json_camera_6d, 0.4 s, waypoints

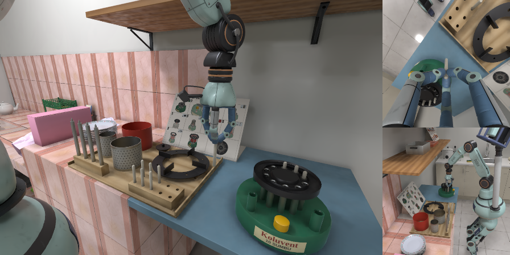R 67 28 490, -2 95 32, 30 -30 91, 4, tips 0 -10 145, 8 4 145, -9 5 145. Base. Camera 406, 1 -95 -32
{"arm": {"position": [0.067, 0.028, 0.490], "rotation": [-0.955, -0.113, 0.275, 0.297, -0.303, 0.906], "gripper": 0.004, "thumb": [0.000, -0.010, 0.145], "index": [0.008, 0.004, 0.145], "middle": [-0.009, 0.005, 0.145]}, "base": [0.000, 0.000, 0.000]}

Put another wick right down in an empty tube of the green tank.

{"arm": {"position": [0.224, -0.007, 0.477], "rotation": [-1.000, -0.017, 0.019, 0.024, -0.314, 0.949], "gripper": 0.000, "thumb": [0.000, -0.003, 0.142], "index": [0.000, 0.000, 0.141], "middle": [-0.002, -0.001, 0.141]}, "base": [0.000, 0.000, 0.000]}
